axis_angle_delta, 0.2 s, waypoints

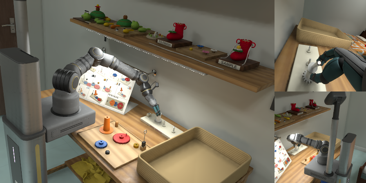R 530 -235 89, 32 -28 -90, -62 -79 2, 35, tips 13 16 105, 20 63 105, 6 63 105. Base. Camera -587 -1003 811, 70 59 -41, 67 -73 10

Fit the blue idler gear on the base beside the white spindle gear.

position: -3.2 0.1 5.2; rotation: -0.09 0.07 0.99 14.6; gripper: 3.6; thumb: -0.1 -0.1 0.0; index: 0.0 0.0 0.0; middle: 0.0 0.1 0.0
base: 0.1 0.0 0.0
